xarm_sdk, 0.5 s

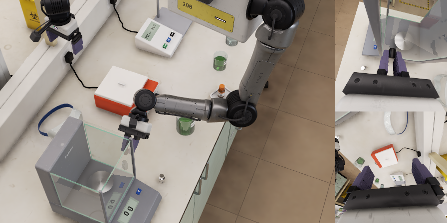R 375 -358 1327, 0 0 -100, 0 -100 0, 94. L 484 -39 1094, 78 14 -61, 18 -98 0, 15. Base. Camera 1196 601 2527, -51 -34 -79, -56 83 0
right.set_servo_cartesian([375.0, -357.9, 1326.7, 180.0, -0.1, -0.1])
right.set_gripper_position(850)
left.set_servo_cartesian([483.5, -39.0, 1093.6, -179.9, -52.3, 10.3])
left.set_gripper_position(137)
base.move(0.0, 0.0, 0.0)

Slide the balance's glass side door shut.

right.set_servo_cartesian([374.8, -357.5, 1326.6, 180.0, -0.1, -0.1])
left.set_servo_cartesian([483.7, -37.7, 1093.0, -179.8, -52.0, 10.6])
left.set_gripper_position(327)
base.move(0.1, 0.0, 0.0)
